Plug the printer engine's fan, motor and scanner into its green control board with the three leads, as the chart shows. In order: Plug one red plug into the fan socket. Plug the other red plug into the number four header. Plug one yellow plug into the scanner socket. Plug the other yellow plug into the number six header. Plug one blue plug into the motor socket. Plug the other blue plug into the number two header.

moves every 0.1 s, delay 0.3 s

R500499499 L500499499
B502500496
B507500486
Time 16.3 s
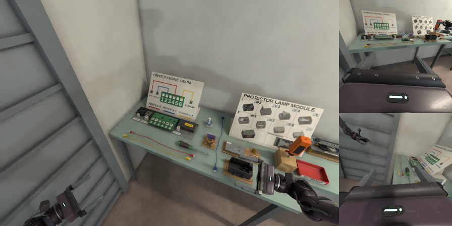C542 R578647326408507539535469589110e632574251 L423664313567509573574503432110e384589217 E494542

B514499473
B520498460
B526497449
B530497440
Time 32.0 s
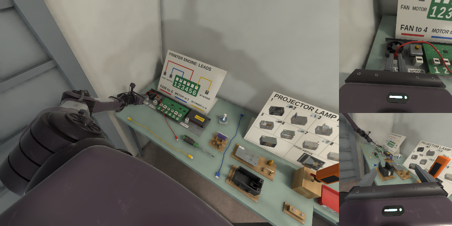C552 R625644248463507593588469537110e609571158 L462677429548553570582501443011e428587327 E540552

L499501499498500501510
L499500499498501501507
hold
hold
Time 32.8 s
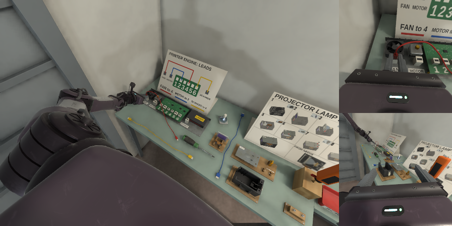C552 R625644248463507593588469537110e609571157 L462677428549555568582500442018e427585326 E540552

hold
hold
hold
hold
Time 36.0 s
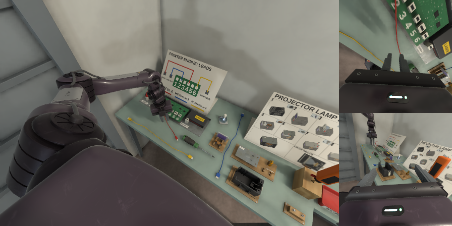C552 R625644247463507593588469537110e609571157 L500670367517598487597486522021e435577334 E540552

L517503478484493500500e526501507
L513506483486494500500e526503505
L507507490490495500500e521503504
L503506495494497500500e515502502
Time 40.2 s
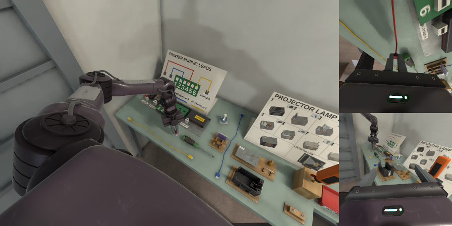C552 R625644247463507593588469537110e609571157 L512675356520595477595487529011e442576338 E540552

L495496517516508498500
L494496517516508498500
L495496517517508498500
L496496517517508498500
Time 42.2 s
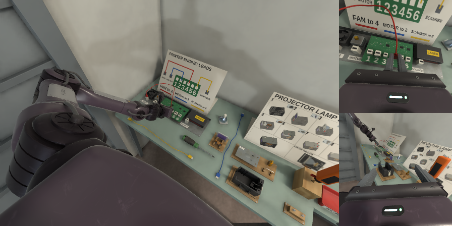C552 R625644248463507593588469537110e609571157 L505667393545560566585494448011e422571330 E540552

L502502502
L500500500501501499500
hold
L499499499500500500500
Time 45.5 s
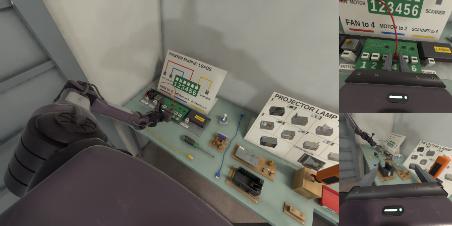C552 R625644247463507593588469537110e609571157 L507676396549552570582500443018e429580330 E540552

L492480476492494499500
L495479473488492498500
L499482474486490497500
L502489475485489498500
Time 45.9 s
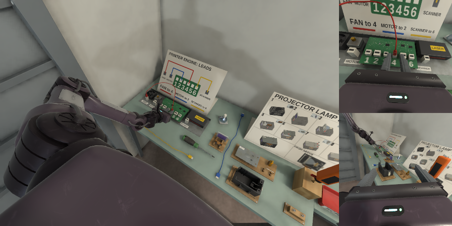C552 R625644247463507593588469537110e609571157 L504671389547555569584496446024e422573328 E540552

L506496477485489498500
L508501479485489498500
L508503479485489497500
L508503479485489497500
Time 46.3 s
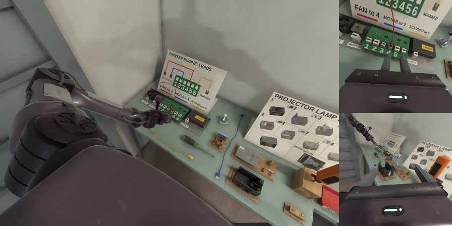C552 R625644248463507593588469537110e609571157 L504665378539567563591483462024e418567328 E540552

L508503478484489498500
L508503479484489498500
L509503479485489497500
L509503478485489497500
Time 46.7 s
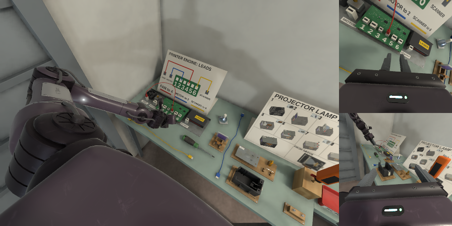C552 R625644248463507593588469537110e609571157 L508666369533579552595473482024e420568329 E540552

L508502478484489498500
L508502478484489498500
L509502478484489498500
L509502478485489498500e513506506
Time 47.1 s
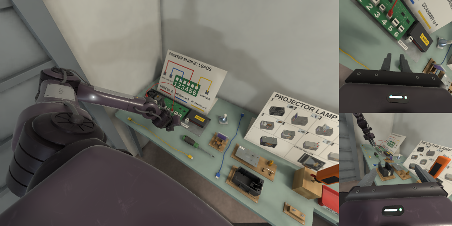C552 R625644248463507593588469537110e609571157 L512668360529588538594467505024e424570331 E540552

L509502478485488498500
L509502478484488497500
L510501477484489497500
L509501478485490498500
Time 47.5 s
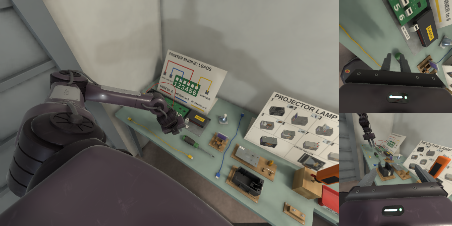C552 R625644248463507593588469537110e609571157 L517668350527594521590468529024e428573333 E540552

L509501478485489498500
L510501478485489497500
L510501477485489497500
L509501478485489497500
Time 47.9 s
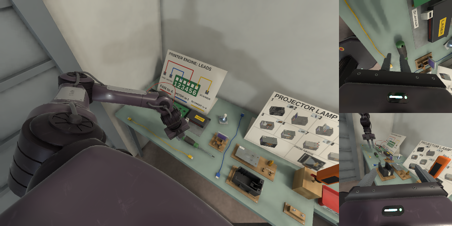C552 R625644248463507593588469537110e609571157 L521669341528596503582474550024e432576333 E540552

L510501479485489497500
L509502479485489497500
L508504483485490498500
L505506488487491498500
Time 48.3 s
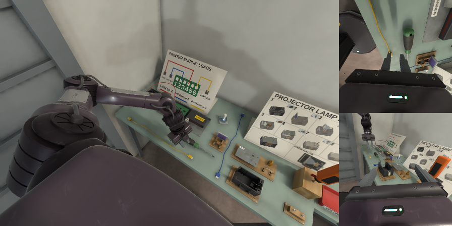C552 R625644247463507593588469537110e609571157 L526670331534593487571484569024e433579333 E540552

L503507493490493498500
L500506497494496498500
L499503499497498499500
hold
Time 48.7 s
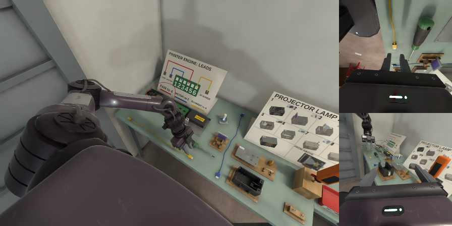C552 R625644248463507593588469537110e609571157 L530672325539588474559497580024e434582332 E540552

hold
L500504499
L501510498501499500500
L502517497500498500500
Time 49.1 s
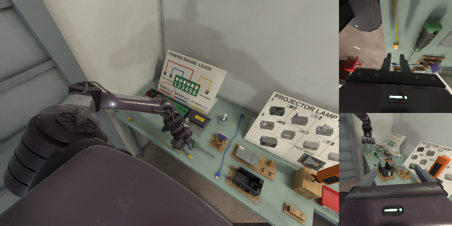C552 R625644248463507593588469537110e609571157 L530673324541586471557500582024e434583331 E540552

L502521497500498500500
L501520498500498499500
L500516498
L499511499
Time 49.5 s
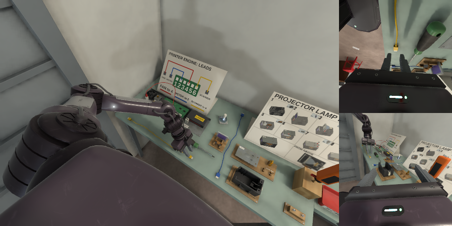C552 R625644248463507593588469537110e609571157 L531679323542586472556500583024e436586330 E540552

L499506500
L499502500
hold
L499499500501500500476
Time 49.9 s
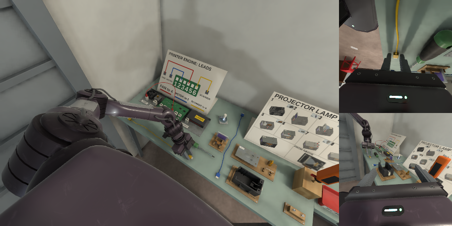C552 R625644248463507593588469537110e609571157 L531685323543586472554500584024e438589329 E540552

hold
hold
hold
hold
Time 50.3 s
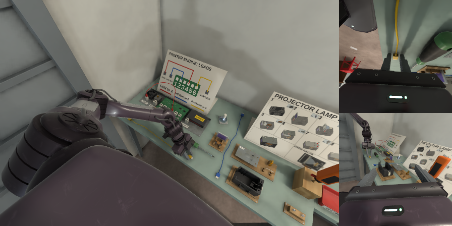C552 R625644247463507593588469537110e609571157 L531686323543586473555499584024e438589329 E540552

hold
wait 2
L499496500501501500500
L499491501504503501500
L498484502508506502500
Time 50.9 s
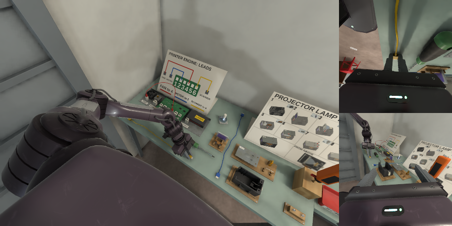C552 R625644248463507593588469537110e609571157 L531686323543586473555499584014e438589329 E540552

L498479503511508502500e499487507
L498478506513509502500
L499480511514510502500
L499485515514511503500
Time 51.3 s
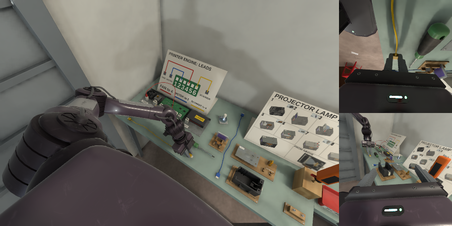C552 R625644247463507593588469537110e609571157 L531680324539590479561492579014e437585331 E540552

L499488519514511503500
L499490519514510503500
L499490520515510503500
L500489520515511502500
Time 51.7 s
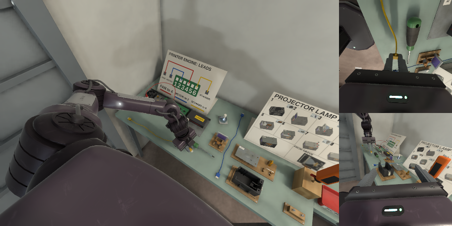C552 R625644248463507593588469537110e609571157 L531673330533594493573479565014e438581334 E540552

L500489520514511502500
L499490520514510503500
L499491520515510503500
L499493520515510502500
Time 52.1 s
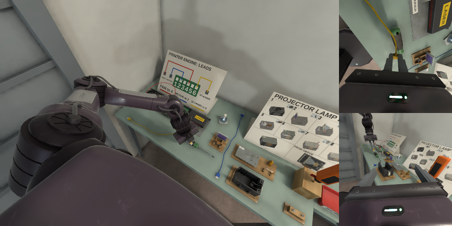C552 R625644248463507593588469537110e609571157 L531668339529595509584470546014e439579335 E540552

L498495520515510502500
L497498518514511503500
L496499518514511503500
L496500518515510502500
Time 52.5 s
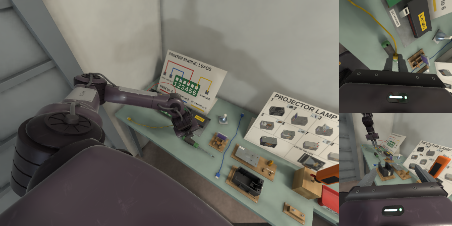C552 R625644247463507593588469537110e609571157 L531665348527593526591466525014e439577336 E540552

L497500518515510501500
L497500518514511502500
L497499518514511502500
L498499517515510502500
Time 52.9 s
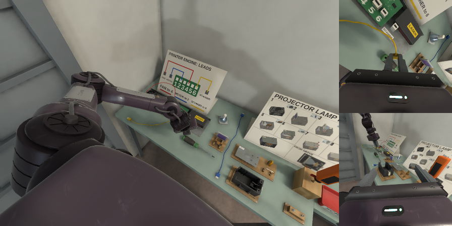C552 R625644247463507593588469537110e609571157 L530666356529586541594467503014e437576336 E540552

L498499517515510502500
L497499518515511502500
L497499517515511503500
L498499517515511502500
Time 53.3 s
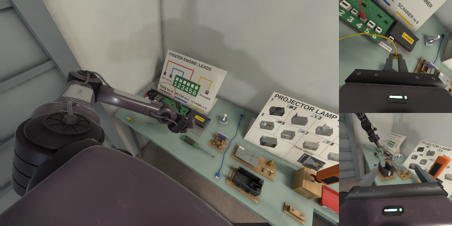C552 R625644247463507593588469537110e609571157 L529665364533577554594473481014e435574335 E540552

L499499517514511502500
L499500517514511502500
L500502516515510502500
L502505515514510502500
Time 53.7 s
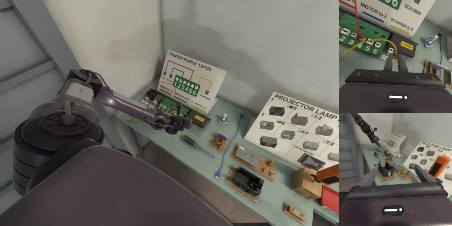C552 R625644247463507593588469537110e609571157 L528665372540566564590483461014e435574336 E540552

L504508512512509502500e516508503
L504507509510506502500
L504505505506504501500
L501502501503502500500
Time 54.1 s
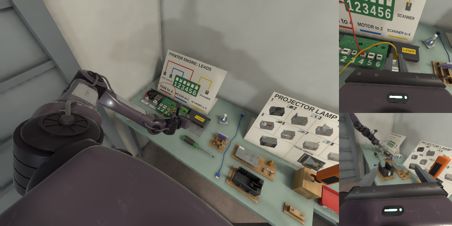C552 R625644248463507593588469537110e609571157 L530668379548554569584496445014e440576337 E540552

L499500500
hold
hold
L499502500499500500500
